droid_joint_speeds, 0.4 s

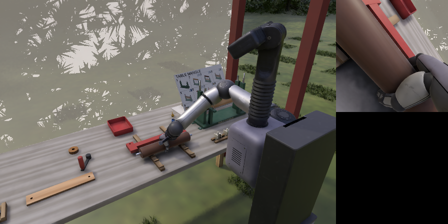R joints 105 1 54 93 -119 -58 107, 507 106 14, 0 -1 -100, 100 0 0, 20, tips 13 21 102, 17 57 103, 4 50 104, -10 56 102. Torso joints 706. Base. Camera -372 585 771, 76 -44 -47, -51 -86 -3

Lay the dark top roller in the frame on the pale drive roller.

[0.24, 0.16, 0.15, 0.20, 0.20, -0.11, -0.16, 0.93, -0.002, -0.005, 0.005, 0.002, 0.003, 0.001, 0.000, 0.000, 0.000, 0.000, -0.003, -0.001, 0.001, 0.000, 0.000, 0.000]
